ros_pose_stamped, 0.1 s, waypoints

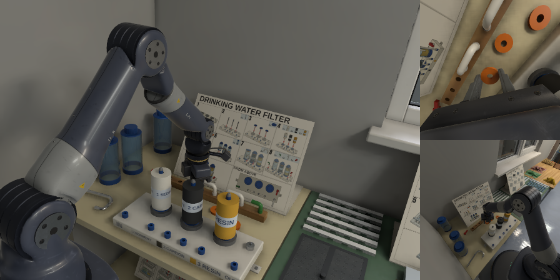R 550 -42 45, 0 0 -100, -64 -77 0, 39. Base. Camera -217 -490 686, 79 42 -45, 50 -87 6
pose: {position: {x: 0.5498, y: -0.0421, z: 0.0454}, orientation: {x: 0.940, y: -0.341, z: 0.000, w: 0.001}}
gripper: {position: 0.0388}
base: {forward: 0.0000, left: 0.0000, turn_left: 0.000}

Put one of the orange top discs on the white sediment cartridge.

pose: {position: {x: 0.5497, y: -0.0424, z: 0.1281}, orientation: {x: 0.940, y: -0.341, z: -0.004, w: 0.001}}
gripper: {position: 0.0000}
base: {forward: 0.0001, left: 0.0006, turn_left: 0.000}
